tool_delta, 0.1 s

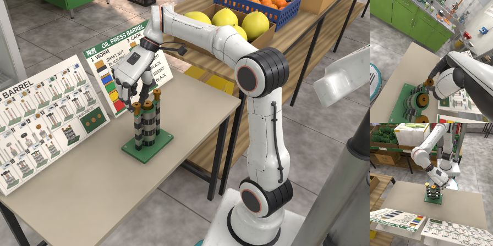R -123 723 880, 1 100 -1, -73 1 -69, 9, tips 18 44 176, 24 87 178, 9 62 98, -14 57 88, -30 57 79. Base. Camera 959, 4 67 74, 100 -6 0

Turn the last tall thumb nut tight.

R499499500500498538491t508526492i503474490m500500496r500501496l500501497 B500500500
